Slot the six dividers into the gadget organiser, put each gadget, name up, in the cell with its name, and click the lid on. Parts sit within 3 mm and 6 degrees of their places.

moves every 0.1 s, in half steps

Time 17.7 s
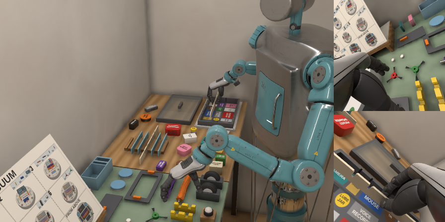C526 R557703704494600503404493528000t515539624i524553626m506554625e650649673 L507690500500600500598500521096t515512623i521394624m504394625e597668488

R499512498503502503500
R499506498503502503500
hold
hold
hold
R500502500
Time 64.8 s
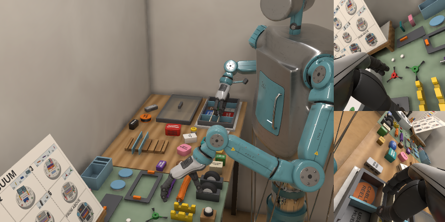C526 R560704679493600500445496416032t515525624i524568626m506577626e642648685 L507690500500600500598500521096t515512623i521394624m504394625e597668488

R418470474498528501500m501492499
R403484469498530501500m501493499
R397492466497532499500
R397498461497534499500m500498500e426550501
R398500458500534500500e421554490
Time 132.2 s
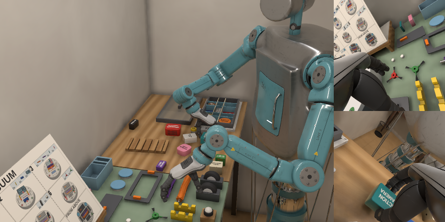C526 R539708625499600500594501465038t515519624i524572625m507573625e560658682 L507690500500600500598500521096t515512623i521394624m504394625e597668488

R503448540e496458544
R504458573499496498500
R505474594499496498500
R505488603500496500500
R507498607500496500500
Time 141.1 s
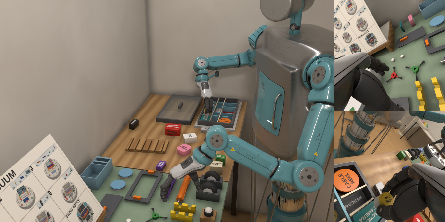C526 R545700675499600499505499400021t515527624i524564625m506563625e610645704 L507690500500600500598500521096t515512623i521394624m504394625e597668488

R551502560502552499500
R546504554502546499500
R538512544502530499500
R527518531
R515514518
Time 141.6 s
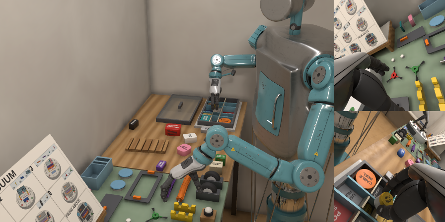C526 R556701687500600500472500404021t515527624i524564625m506563625e628646698 L507690500500600500598500521096t515512623i521394624m504394625e597668488

hold
hold
hold
R499510498498500505500
R499518498497500508500
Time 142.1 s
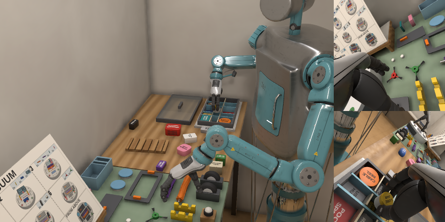C526 R557704688497600499472499404021t515527624i524564625m506563625e628646697 L507690500500600500598500521096t515512623i521394624m504394625e597668488

R501522497499500507500
R499520498
R499518498
R499514498
R500512500
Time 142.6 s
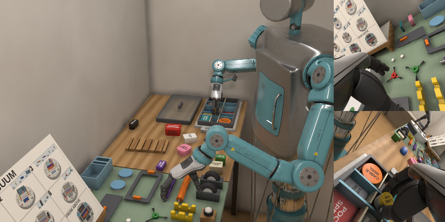C526 R557709688495600499473498404021t515527624i524564625m506563625e629649695 L507690500500600500598500521096t515512623i521394624m504394625e597668488

R500510500
hold
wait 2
Rt500505499i500497499m500498499
Rt500499500i500499500m500499500
Ri500501500m500501500
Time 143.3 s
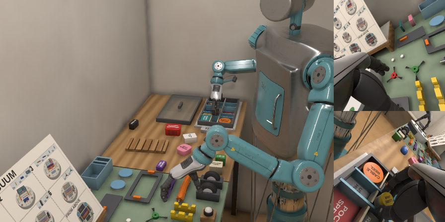C526 R557709688495600499473498404022t515526624i524564625m506563625e628649695 L507690500500600500598500521096t515512623i521394624m504394625e597668488

Rt500499500i500502500m500502500
Rt500499500i500503500m500503500
Rt500498500i500504500m500503500
Rt500492500i500511500m500510500
Rt500487500i500517500m500515500
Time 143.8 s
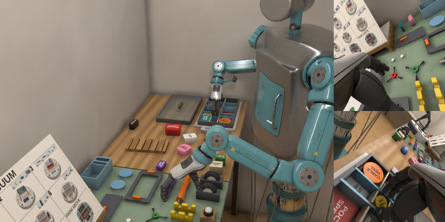C526 R557709688495600499473498404032t515522624i524569625m506569625e628649695 L507690500500600500598500521096t515512623i521394624m504394625e597668488

Rt500485500i500517500m500517500
Rt500491500i500510500
hold
hold
hold
hold
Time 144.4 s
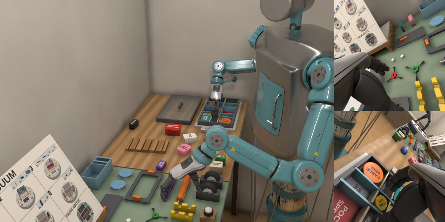C526 R557710688495600499473498404062t515508624i524585625m506585625e628649695 L507690500500600500598500521096t515512623i521394624m504394625e597668488

R498486495500498500500
R495462485500492500500
R489454466499480498500
R480466437499464498500
R474484413499452498500
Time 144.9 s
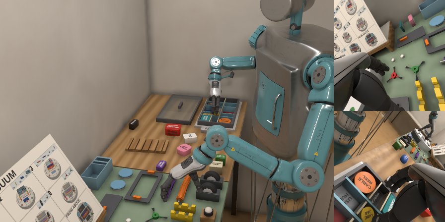C526 R554702680496600499487498401062t515508624i524585625m506585625e625647698 L507690500500600500598500521096t515512623i521394624m504394625e597668488

R471494401499448498500
R468498396499446498500
R468500396500444500500
R468500396500444500500
R470498395500446500500
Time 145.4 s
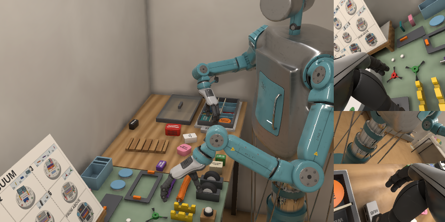C526 R547701656498600498531499405062t515508624i524585625m506585625e599649704 L507690500500600500598500521096t515512623i521394624m504394625e597668488

R468498396500446500500e381542455
R468500396500446500500e386556428
R467500394499444498500
R467498394500444500500e385530411
R467498394500446500500e383504412
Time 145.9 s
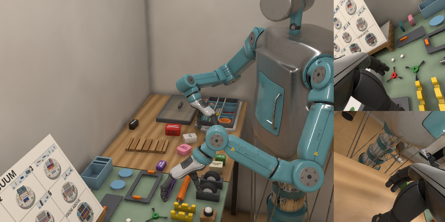C526 R538701626500600499577499436062t515508624i524585625m506585625e568660686 L507690500500600500598500521096t515512623i521394624m504394625e597668488

R470500395500446500500e384488410
R471502401500448500500e397480408
R475504415501454502500e417474414
R482514436501468502500e447480432
R489530461e478496455
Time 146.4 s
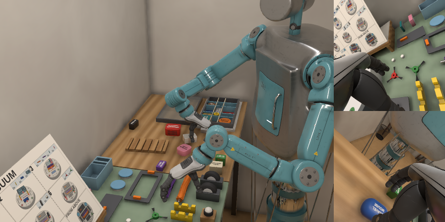C526 R531703602500600501597500474062t515508624i524585625m506585625e544655663 L507690500500600500598500521096t515512623i521394624m504394625e597668488

R494530483498496501500
R498516495
hold
hold
hold
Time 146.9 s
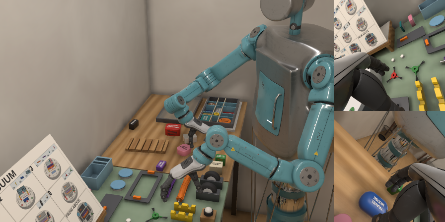C526 R530707600500600500597500476062t515508624i524585625m506585625e543656660 L507690500500600500598500521096t515512623i521394624m504394625e597668488

R500510500t500506500i500494500m500495500
R500520500
R503526501t500506500i500495500m500495500
R501526502t500504500i500495500m500495500
R500524500t500504500i500495500m500495500
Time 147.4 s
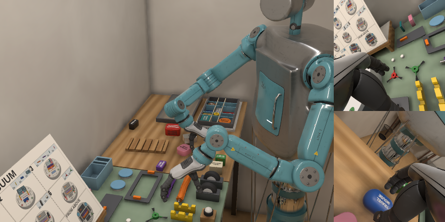C526 R530712600500600500597500476049t515515624i524579625m506579625e544657660 L507690500500600500598500521096t515512623i521394624m504394625e597668488

R500522500t500504500i500495500m500495500
R500520500t500504500i500495500m500495500
R500516500t500504500i500495500m500495500
R500510500t500504500i500495500m500495500
R500504500t500499500i500501500m500499500
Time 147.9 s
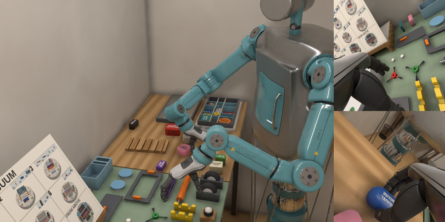C526 R531716600500600500597500476038t515519625i524572625m506572625e545658659 L507690500500600500598500521096t515512623i521394624m504394625e597668488

R500502500t500504500i500499500
Rt500508498i499497499m500498499
Rt501511498i499495499m500496499
R500498500
R500484500t501510498i500494499m500495499
R500466500
R500450504500506500500
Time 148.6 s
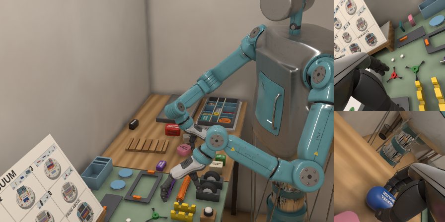C526 R531713600500600500597500476036t515520624i524572625m506572625e545657660 L507690500500600500598500521096t515512623i521394624m504394625e597668488

R499444512502514499500
R498450529502530499500
R497464547500546500500
R499480560500556500500
R497490565499558498500
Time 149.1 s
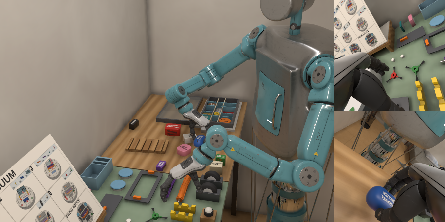C526 R530702609500600501584501447036t515520624i524571625m506572625e549654675 L507690500500600500598500521096t515512623i521394624m504394625e597668488

R497496567499556498500
R497498567500556500500
R499500566500556500500
R501500565500556500500
R502500567500556500500
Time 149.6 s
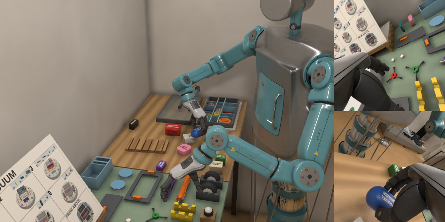C526 R530701627500600500546500411036t515520624i524571625m506572625e564647696 L507690500500600500598500521096t515512623i521394624m504394625e597668488

R502500567500556500500
R504500566498556501500
R506500566500556500500
R508500567500556500500
R509500564500556500500
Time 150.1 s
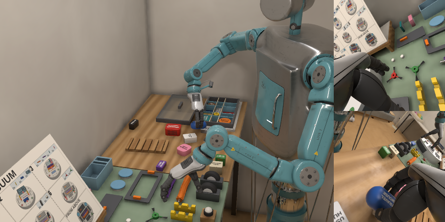C526 R531701644501600500496500400036t515520624i524571625m506572625e577625712 L507690500500600500598500521096t515512623i521394624m504394625e597668488

R508500562498554501500
R508500562498554501500e476372500 Le499500498
R510500566501556502500e493406494
R510498570503558501500e522446501
R513500569503558501500
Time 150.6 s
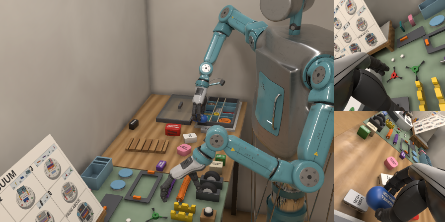C526 R534701659500600500452500412036t515520624i524571625m506572625e576597713 L507690500500600500598500521096t515512623i521394624m504394625e597668488

R517500567500558500500
R523502564500556500500
R523502564500556500500
R523502564500556500500
R522500563500556500500
